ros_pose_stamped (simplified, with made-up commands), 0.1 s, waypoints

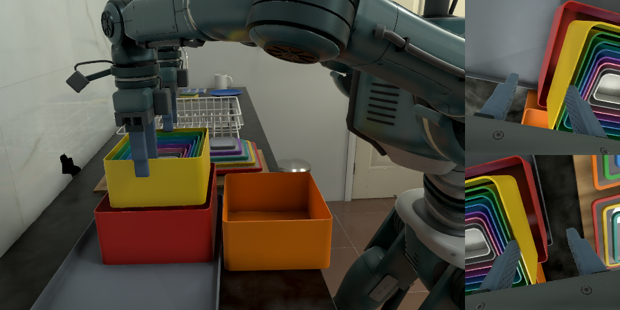R 513 -149 206, 0 1 -100, -1 -100 -1, 59. L 519 103 207, -1 -2 -100, -2 -100 2, 59. Base. Camera 390 679 415, -1 -94 -33, -100 3 -3
right_pose: {position: {x: 0.5129, y: -0.1491, z: 0.2064}, orientation: {x: -1.000, y: 0.007, z: 0.000, w: 0.006}}
right_gripper: {position: 0.0594}
left_pose: {position: {x: 0.5188, y: 0.1026, z: 0.2069}, orientation: {x: 1.000, y: -0.012, z: -0.003, w: 0.008}}
left_gripper: {position: 0.0590}
base: {forward: 0.0000, left: 0.0000, turn_left: 0.000}

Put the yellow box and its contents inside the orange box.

right_pose: {position: {x: 0.4470, y: -0.1435, z: 0.2287}, orientation: {x: -1.000, y: 0.008, z: -0.001, w: -0.003}}
right_gripper: {position: 0.0578}
left_pose: {position: {x: 0.4541, y: 0.1189, z: 0.2280}, orientation: {x: 1.000, y: -0.008, z: -0.002, w: 0.001}}
left_gripper: {position: 0.0575}
base: {forward: 0.0001, left: 0.0000, turn_left: 0.000}
